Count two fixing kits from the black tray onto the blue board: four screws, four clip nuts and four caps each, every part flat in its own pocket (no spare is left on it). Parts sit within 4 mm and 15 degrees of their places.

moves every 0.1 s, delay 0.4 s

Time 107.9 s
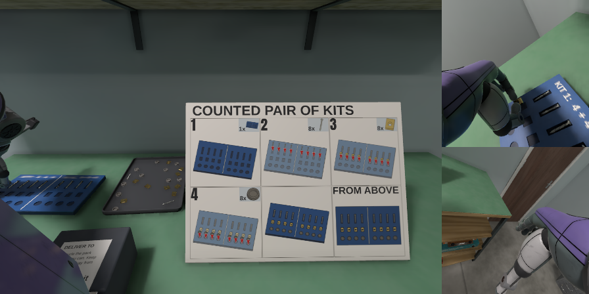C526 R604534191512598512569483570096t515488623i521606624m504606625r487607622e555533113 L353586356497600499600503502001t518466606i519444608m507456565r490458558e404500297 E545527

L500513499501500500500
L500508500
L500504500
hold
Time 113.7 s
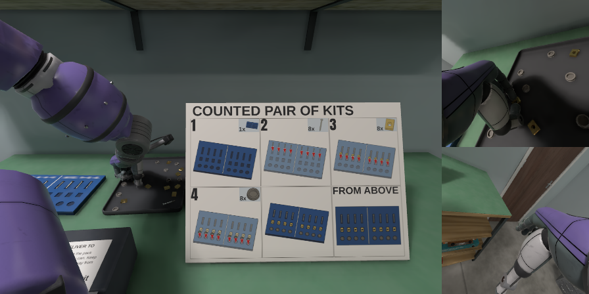C526 R604534191512598512569483570096t515488623i521606624m504606625r487607622e555533113 L435594374498600503571504430001t517466607i518443608m506457574r490460566e422495309 E545527

L500484500m500500497
L500489500t500495498i501504498m500500497r500500497
Lm500500497r500499497
hold
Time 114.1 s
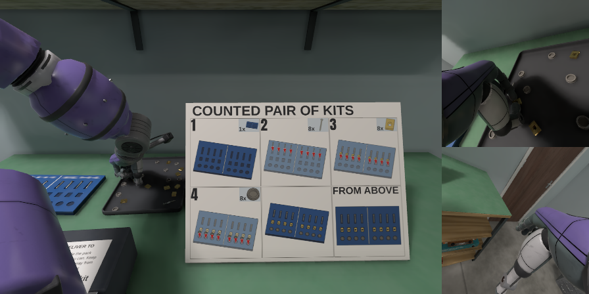C526 R604534191512598512569483570096t515488623i521606624m504606625r487607622e555533113 L435590374498600503571504430000t518466606i519444608m506456570r490460562e422493308 E545527

Lm500499498
L499498500m500499498r500499499
L491492498500498500500
L480486496500494500500
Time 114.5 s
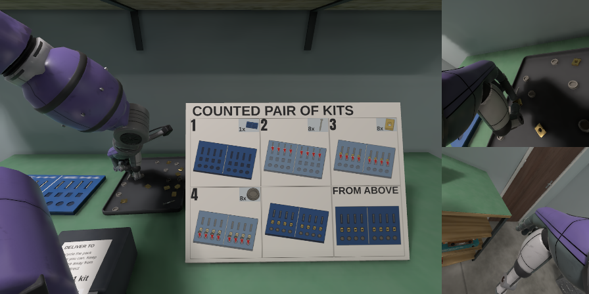C526 R604534191512598512569483570096t515488623i521606624m504606625r487607622e555533113 L435588374498600503571504430000t517466606i519444608m506456567r490459559e422492306 E545527

L463484492500488500500
L447486488500484500500
L439490486499482500500e490492483
L438494486499481500500e492495487
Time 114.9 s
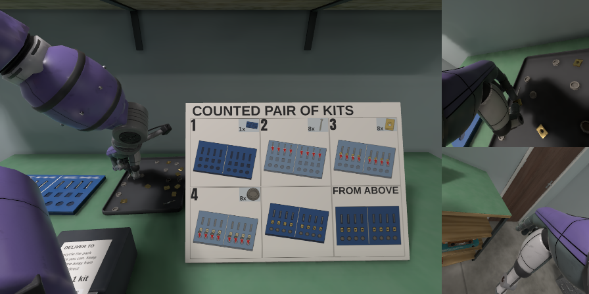C526 R604534191512598512569483570096t515488623i521606624m504606625r487607622e555533113 L430585373497600503574504433001t517466606i519444608m506455564r490458557e421490304 E545527

L439496487500481501500
L438498486500481501500
L438501486500481501500
L437504486500480501500
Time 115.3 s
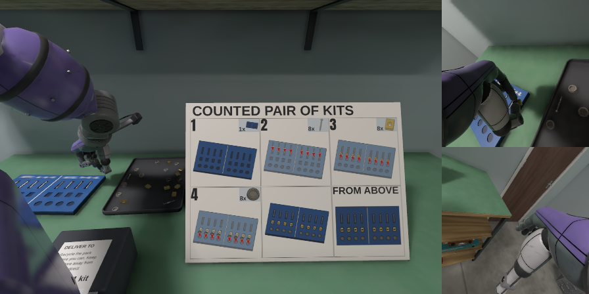C526 R604534191512598512569483570096t515488623i521606624m504606625r487607622e555533113 L409580368498600501587503451001t517466606i519444608m506455564r490458557e417487296 E545527

L439507486500481501500
L443510487500482500500
L458512491500487500500
L475513494499492501500
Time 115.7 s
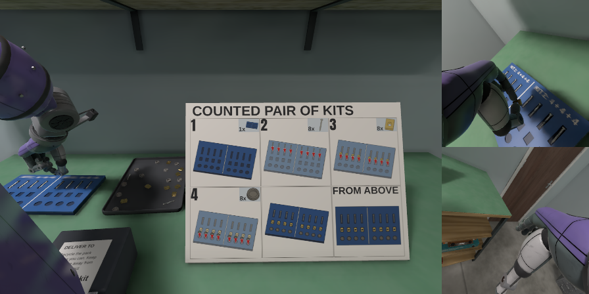C526 R604534191512598512569483570096t515488623i521606624m504606625r487607622e555533113 L379580361497600501598503482001t517466606i519444608m506455564r490458557e411490294 E545527

L489509497
L496503499500499501500
hold
hold
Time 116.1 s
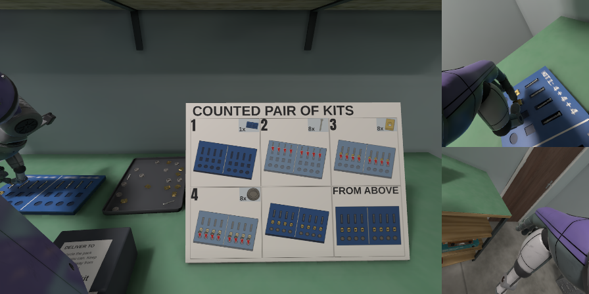C526 R604534191512598512569482570096t515488623i521606624m504606625r487607622e555533113 L360585357498600500600502502001t517466606i519444608m506455564r490458557e406497296 E545527

L501507500
L501513499500500501500
L501513499
L500508500
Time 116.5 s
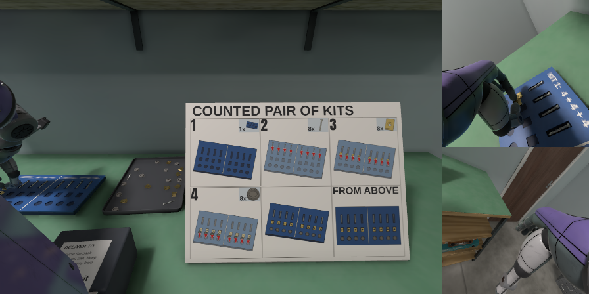C526 R604534191512598512569483570096t515488623i521606624m504606625r487607622e555533113 L359586356497600500600503503001t517466606i519444608m506455564r490458557e406498297 E545527

L500504500
hold
hold
L501500499
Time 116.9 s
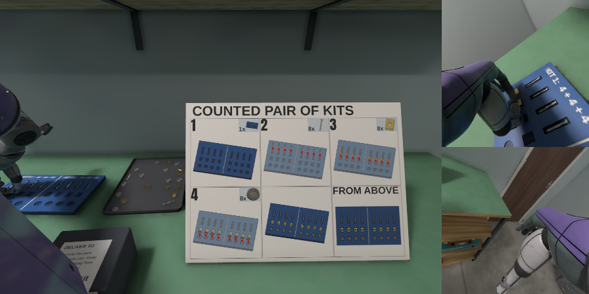C526 R604534191512598512569483570096t515488623i521606624m504606625r487607622e555533113 L359591356496600500600504503001t517466606i519444608m506455564r490458557e406500298 E545527

Lt502496498
L500500499500500499500
hold
hold
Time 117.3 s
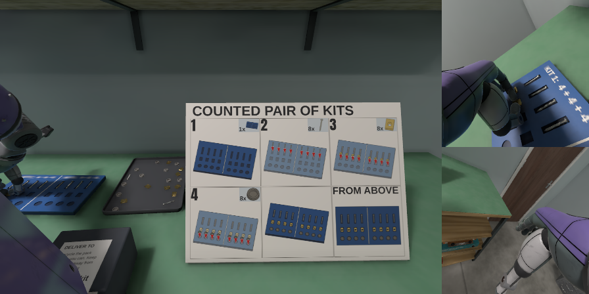C526 R604534191512598512569483570096t515488623i521606624m504606625r487607622e555533113 L360591356496600500600504503001t517465606i519444608m506455564r490458557e406500298 E545527

hold
L500500501
hold
L500501501
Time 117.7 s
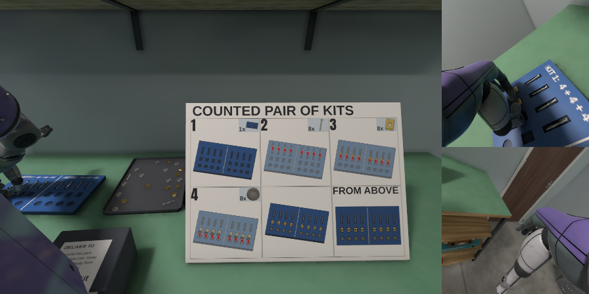C526 R604534191512598512569483570096t515488623i521606624m504606625r487607622e555533113 L360591356497600500600503503001t518466606i519444608m506455564r490458557e406500298 E545527

hold
hold
hold
Lt500498499i500502499
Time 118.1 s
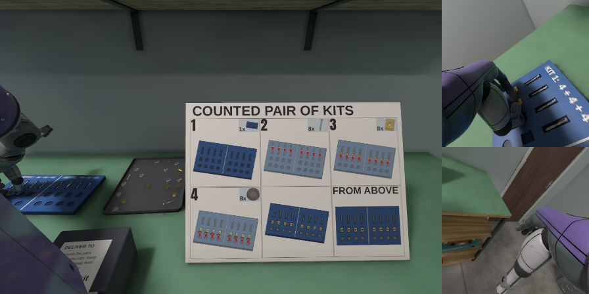C526 R604534191512598512569483570096t515488623i521606624m504606625r487607622e555533113 L360591356497600500600503503001t518466606i519444608m506455564r490458557e406500298 E545527

Lt501500500i500501500
Lt500501500i500499500
Lt500502500i500498500
Lt500503500i500497500
L500499500t499506500i499492500m500501503r500501503
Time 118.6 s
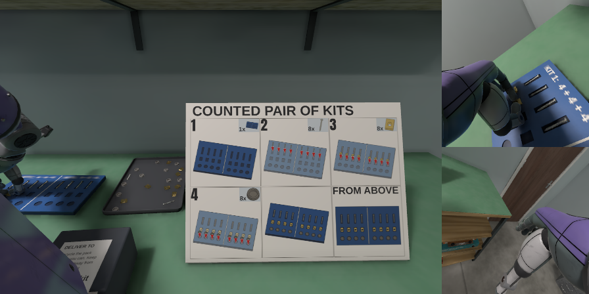C526 R604534191512598512569483570096t515488623i521606624m504606625r487607622e555533113 L360591356497600500600503503001t518466606i519444608m506455564r490458557e406500298 E545527

Lt499507500i499490499m500500506r500501505
Lt499504500m500500506r500501506
Li499497500m500500506r500501505
Li499498501
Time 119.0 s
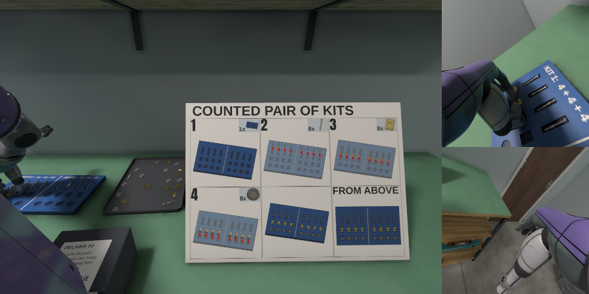C526 R604534191512598512569483570096t515488623i521606624m504606625r487607622e555533113 L360591356497600500600503503004t518468606i519442608m506455564r490458557e406500298 E545527

Lr500501502
Lm500500501r500500501
L500498499i499498501m500500501
L500493499i499497501
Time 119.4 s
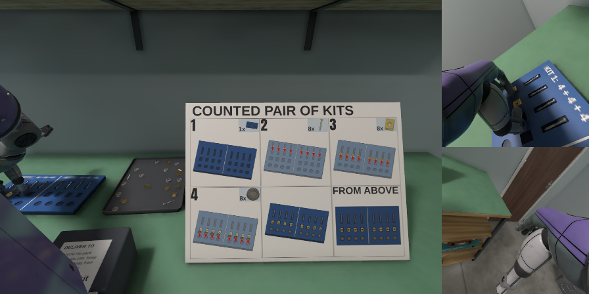C526 R604534191512598512569483570096t515488623i521606624m504606625r487607622e555533113 L360591356497600500600503503013t517473606i518434607m506456572r490459564e406500298 E545527

L504488501500503500500
L513483502500509500500i500499500
L528481504500519500500i500501500
L545482506501530500500
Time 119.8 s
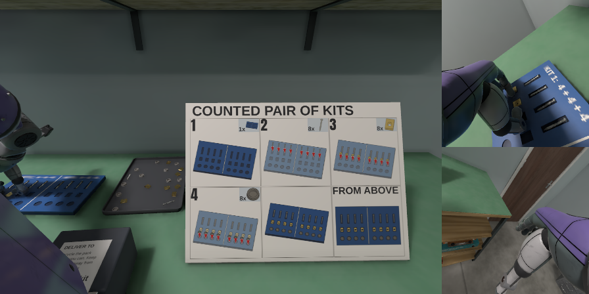C526 R604534191512598512569483570096t515488623i521606624m504606625r487607622e555533113 L360590356497600500600503503013t517473606i517433608m506456574r490460566e406499298 E545527

L555486508500537500500
L558490508500539500500
L558494508500540499500
L560496508500541499500
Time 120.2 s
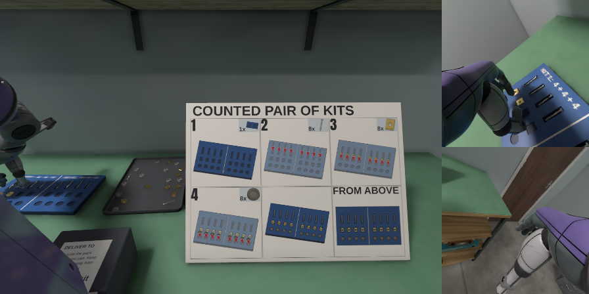C526 R604534191512598512569483570096t515488623i521606624m504606625r487607622e555533113 L368583357496600501598504482014t517473606i517432608m506456574r490460566e409490292 E545527

L559497508500540499500e488503484
L559498508500540499500e486507489
L558500509500540499500e495504499
L559502509500540500500e500504507
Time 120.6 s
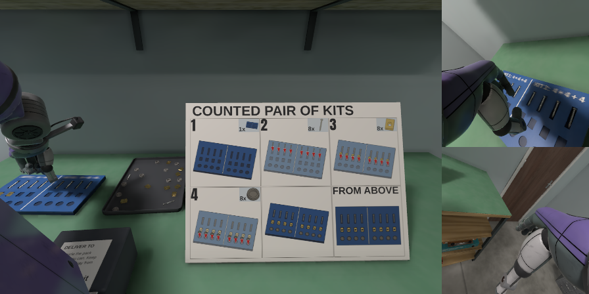C526 R604534191512598512569483570096t515488623i521606624m504606625r487607622e555533113 L396579361497600503566504425014t517473606i517432608m506456574r490460566e411483284 E545527

L556503509500539499500e500506511
L550503508500535499500e498509513
L546504508500532499500e490519513
L549508509500534499500e475541516
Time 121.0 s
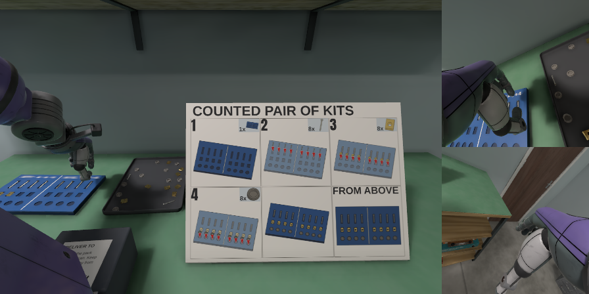C526 R604534191512598512569483570096t515488623i521606624m504606625r487607622e555533113 L422578365499600504513504401014t517473606i517432608m506456574r490460566e408485283 E545527

L553511508500536499500e471557521
L543514506500530500500
L528515504500519500500
L514510502501510500500
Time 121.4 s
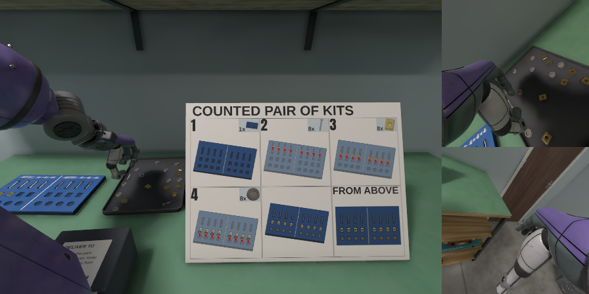C526 R604534191512598512569483570096t515488623i521606624m504606625r487607622e555533113 L440580368500600503469503405014t517473606i517432608m506456574r490460566e403494289 E545527

hold
hold
hold
hold
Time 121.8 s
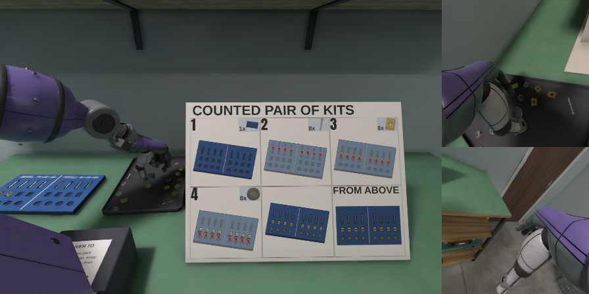C526 R604534191512598512569483570096t515488623i521606624m504606625r487607622e555533113 L457585370502600502436503423014t517473606i517432608m506456574r490460566e398510296 E545527

hold
L506511495499507500500
L511520491499513500500
L509520493500510500500
L503514497
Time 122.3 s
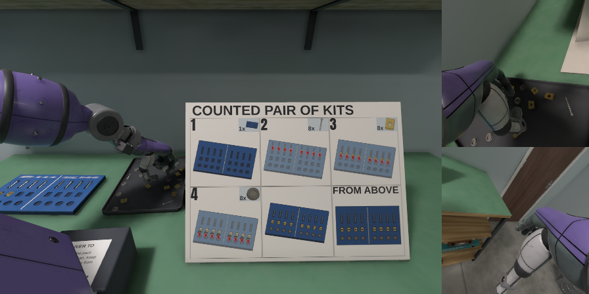C526 R604534191512598512569483570096t515488623i521606624m504606625r487607622e555533113 L457586370502600503434504425014t517473606i517432608m506456574r490460566e398510296 E545527

L500508499
hold
hold
Lt500498500i500503499
